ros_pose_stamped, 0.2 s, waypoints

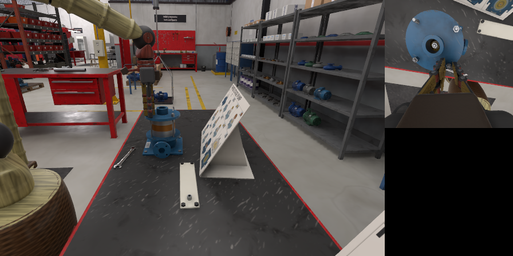R 480 233 183, 1 1 -100, 17 -99 0, 20. Camera 552 -614 435, 11 93 -36, 99 -12 1
pose: {position: {x: 0.4804, y: 0.2328, z: 0.1830}, orientation: {x: -0.997, y: -0.083, z: -0.006, w: 0.002}}
gripper: {position: 0.0198}

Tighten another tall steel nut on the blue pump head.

pose: {position: {x: 0.4808, y: 0.2316, z: 0.1827}, orientation: {x: -0.857, y: -0.515, z: -0.008, w: -0.001}}
